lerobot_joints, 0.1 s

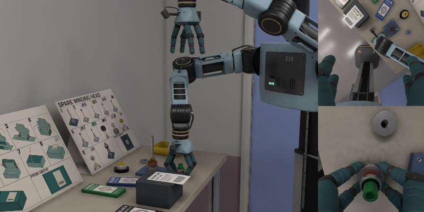R joints 83 33 -111 94 -98 66 -69, 461 -129 15, 0 0 -100, 68 -74 0, 23, tips 19 -20 131, 19 19 131, -19 19 131, -19 -19 131. L joints 129 -17 -103 31 -49 110 -40, 470 -72 458, 0 0 -100, 0 -100 0, 112, tips 19 66 131, 19 -66 131, -19 -66 131, -19 66 131. Torso joints 776. Base. Camera 1129 1090 498, -43 -89 -17, -90 43 -1
{"right_j1.pos": 82.8, "right_j2.pos": 33.0, "right_j3.pos": -110.8, "right_j4.pos": 93.9, "right_j5.pos": -98.4, "right_j6.pos": 65.8, "right_j7.pos": -68.9, "right_grip.pos": 21, "right_thumb_x.pos": 19.0, "right_thumb_y.pos": -20.1, "right_thumb_z.pos": 130.7, "right_index_x.pos": 18.6, "right_index_y.pos": 19.4, "right_index_z.pos": 130.7, "right_middle_x.pos": -18.6, "right_middle_y.pos": 18.7, "right_middle_z.pos": 130.6, "right_ring_x.pos": -18.6, "right_ring_y.pos": -19.5, "right_ring_z.pos": 130.7, "left_j1.pos": 129.3, "left_j2.pos": -16.6, "left_j3.pos": -103.4, "left_j4.pos": 31.2, "left_j5.pos": -49.2, "left_j6.pos": 109.6, "left_j7.pos": -39.6, "left_grip.pos": 100, "left_thumb_x.pos": 18.6, "left_thumb_y.pos": 66.1, "left_thumb_z.pos": 131.0, "left_index_x.pos": 18.6, "left_index_y.pos": -66.1, "left_index_z.pos": 131.0, "left_middle_x.pos": -18.6, "left_middle_y.pos": -66.1, "left_middle_z.pos": 131.0, "left_ring_x.pos": -18.6, "left_ring_y.pos": 66.1, "left_ring_z.pos": 131.0, "t1.pos": 776.1, "forward.pos": 0.0, "left.pos": 0.0, "turn_left.pos": 0.0}

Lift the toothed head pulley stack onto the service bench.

{"right_j1.pos": 83.3, "right_j2.pos": 33.4, "right_j3.pos": -110.6, "right_j4.pos": 94.4, "right_j5.pos": -98.0, "right_j6.pos": 66.2, "right_j7.pos": -69.4, "right_grip.pos": 39, "right_thumb_x.pos": 18.5, "right_thumb_y.pos": -30.5, "right_thumb_z.pos": 130.7, "right_index_x.pos": 18.6, "right_index_y.pos": 30.8, "right_index_z.pos": 130.6, "right_middle_x.pos": -18.6, "right_middle_y.pos": 31.5, "right_middle_z.pos": 130.6, "right_ring_x.pos": -18.6, "right_ring_y.pos": -30.3, "right_ring_z.pos": 130.7, "left_j1.pos": 129.3, "left_j2.pos": -16.6, "left_j3.pos": -103.4, "left_j4.pos": 31.1, "left_j5.pos": -49.2, "left_j6.pos": 109.6, "left_j7.pos": -39.6, "left_grip.pos": 100, "left_thumb_x.pos": 18.6, "left_thumb_y.pos": 66.1, "left_thumb_z.pos": 131.0, "left_index_x.pos": 18.6, "left_index_y.pos": -66.1, "left_index_z.pos": 131.0, "left_middle_x.pos": -18.6, "left_middle_y.pos": -66.1, "left_middle_z.pos": 131.0, "left_ring_x.pos": -18.6, "left_ring_y.pos": 66.1, "left_ring_z.pos": 131.0, "t1.pos": 776.1, "forward.pos": 0.1, "left.pos": 0.1, "turn_left.pos": 0.0}
